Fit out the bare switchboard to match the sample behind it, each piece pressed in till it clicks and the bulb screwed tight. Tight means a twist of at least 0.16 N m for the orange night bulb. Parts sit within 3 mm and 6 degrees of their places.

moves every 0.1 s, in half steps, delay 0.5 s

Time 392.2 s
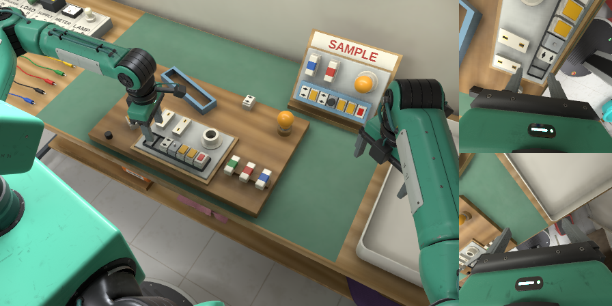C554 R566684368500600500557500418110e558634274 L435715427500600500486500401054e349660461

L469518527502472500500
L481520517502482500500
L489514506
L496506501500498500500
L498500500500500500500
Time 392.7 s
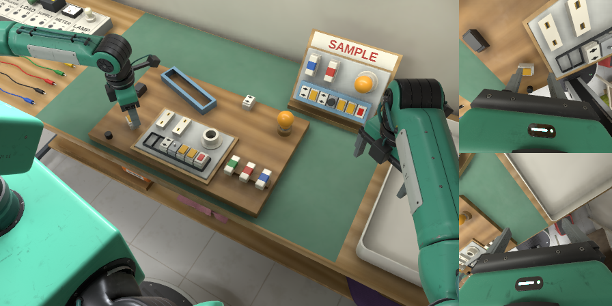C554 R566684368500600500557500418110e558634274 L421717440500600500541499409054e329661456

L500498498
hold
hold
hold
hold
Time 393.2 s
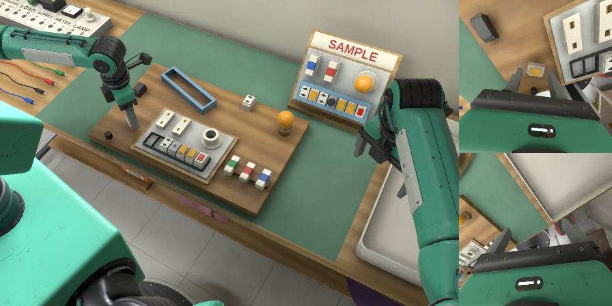C554 R566684368500600500557500418110e558634274 L418720442500600500548500412054e326662454

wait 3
L496514499
L496528499
L496530499e502504500
L498524498
L498514498
L498506498
hold
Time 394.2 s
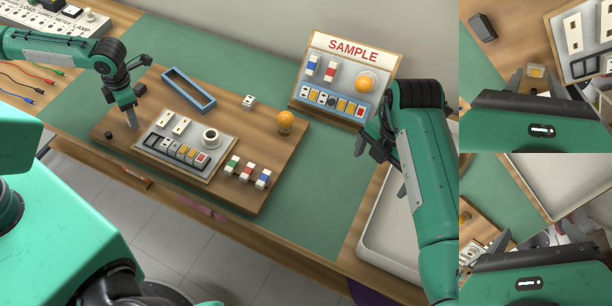C554 R566684368500600500557500418110e558634274 L418723442500600500548500412054e326663454

hold
hold
L498498500500500500460
L498498500500500500460
L498498498500500500460
L500498498500500500490
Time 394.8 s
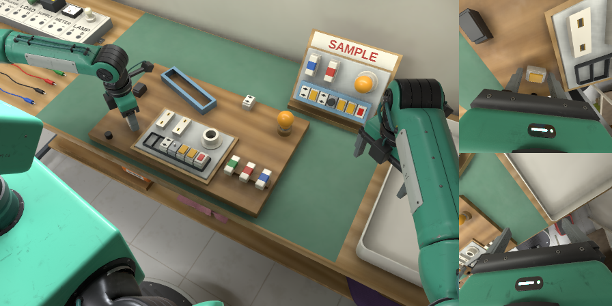C554 R566684368500600500557500418110e558633274 L418727442500600500548500412054e326663454

L500494498500500500490
L500476498500508500490
L503458494500518500500
L506452489500526500500
L513456486500530500500
L518462481500534500500
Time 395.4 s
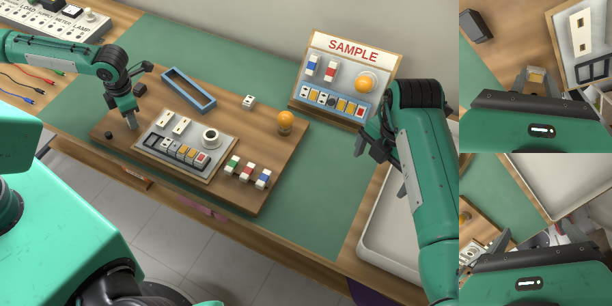C554 R566684368500600500557500418110e558633274 L418727442500600500548500412039e327663454

L523468476500536500500
L528474470500540500500
L533482465500544500500
L542490457500554500500e560492519
L550494450500560500500e572498519
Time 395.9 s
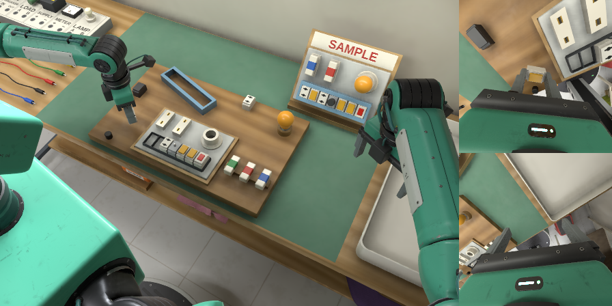C554 R566684368500600500557500418110e558633274 L420717440500600500530500405039e329660456

L554498447502562500500e584500517
L552506446500556500500
L542512457500542500500
L528514470500524498500
L511510486500510498500
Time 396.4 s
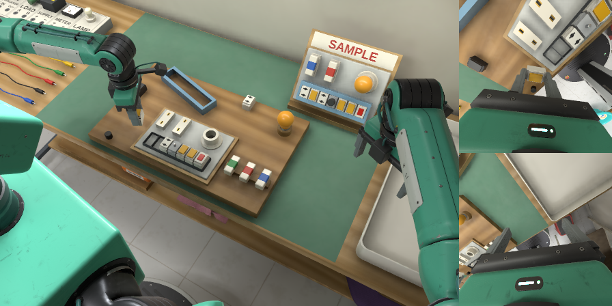C554 R566684368500600500557500418110e558634274 L430712431500600500488500401039e343659460

L501504494
hold
L498498500500500500500
hold
hold
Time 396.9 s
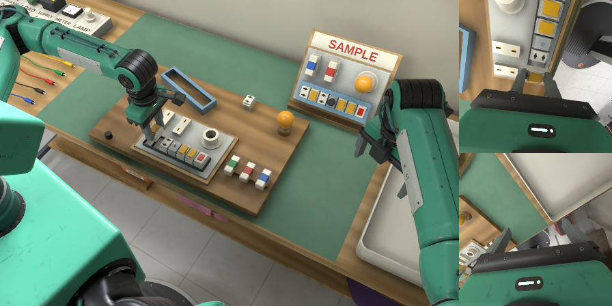C554 R567684368500600500557500418110e558634274 L441715420500600500452500412039e358660462

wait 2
L498518500
L498534500500500502500
L498536500
L498524500
hold
L498504500
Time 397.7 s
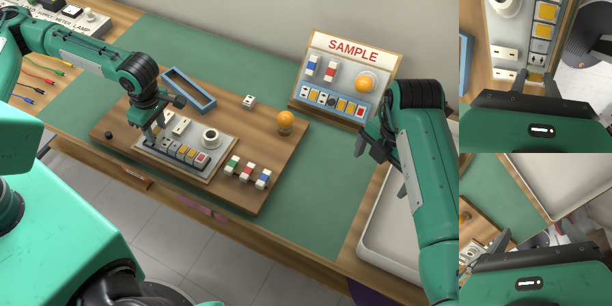C554 R566684368500600500557500418110e558634274 L441716420500600500452500413039e358661462

hold
hold
L498514500
L498524500
L498522500
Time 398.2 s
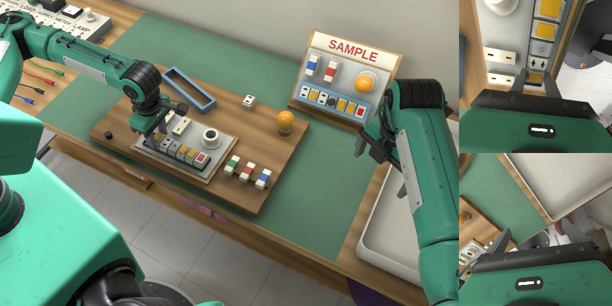C554 R566684368500600500557500418110e558634274 L441721420499600500451500413039e358664462

hold
L498506500
L498498500
hold
L498496500
hold
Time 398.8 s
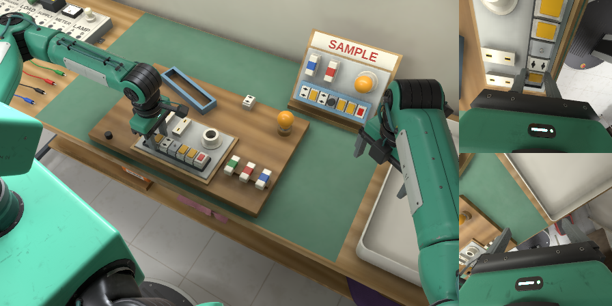C554 R566684368500600500557500418110e558634274 L441723420499600500451500413039e358665461

hold
L498498500500500500515
hold
hold
hold
L500494498
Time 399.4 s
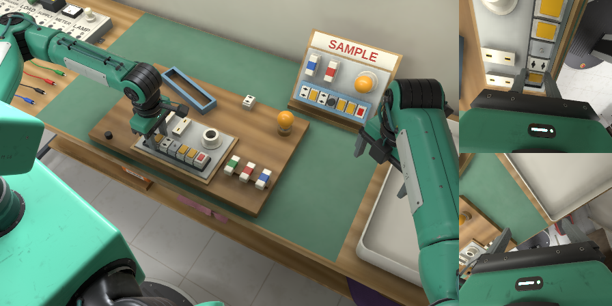C554 R566684368500600500557500418110e558634274 L441723420499600500451499413039e358665461

L498476498
L502458500
L520462512
L544478528
L577490546e558488502
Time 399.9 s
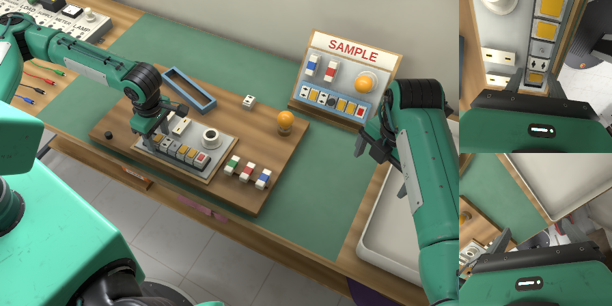C554 R566684368500600500557500418110e558634274 L441723420499600500451499413054e358665461

L599494560
L610496567
L612498569
L612498569503498496500
L610498567e593494482
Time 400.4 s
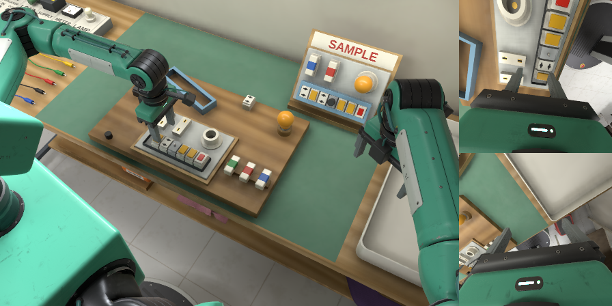C554 R566684368500600500557500418110e558634274 L450716426499600499451499413054e365661462

L608498566
L602498563
L588506554
L569512543
L545520531
